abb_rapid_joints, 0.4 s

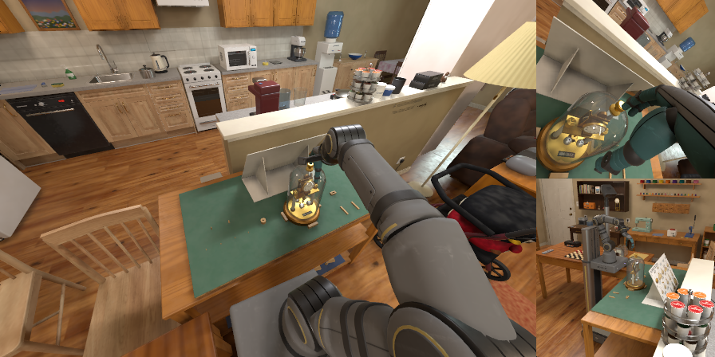R joints -6 -30 -27 119 -19 47 9, 366 -170 342, 8 -3 -100, 90 -42 8, 70, tips 13 -2 105, 20 80 105, 6 81 106. Torso joints 583. Base. Camera 16 128 711, 68 -27 -68, -37 -93 0
MoveAbsJ [-5.6,-29.9,-27.5,118.7,-19.3,46.9,9.1], vmax, fine, tool0;
g_MoveTo 69.8;
Set_thumb [12.8,-1.9,104.6];
Set_index [20.4,80.5,105.5];
Set_middle [5.6,80.6,105.6];
Set_torso [583.1];
Set_base [0.0,0.0,0.0];

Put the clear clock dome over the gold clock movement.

Stop;
